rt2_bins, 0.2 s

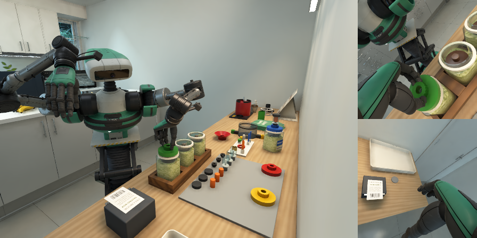R 499 -95 367, 0 0 -100, 100 0 0, 96, tips 15 -12 123, 21 106 124, 4 106 125, -13 107 122, -28 104 102. L 454 228 176, 1 0 -100, 94 35 1, 29, tips 16 -24 124, 24 -68 125, 6 -69 124, -10 -43 56, -22 -42 51. Base. Camera 1147 64 491, -92 28 -27, 29 96 -1

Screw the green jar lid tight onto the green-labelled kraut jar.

0 128 128 128 128 128 128 0 128 128 128 128 128 128 128 128 128 128 128 128 128 128 128 128 128 128 128 128 125 213 128 145 133 129 119 130 128 120 130 128 128 128 128 128 128 128 128 128
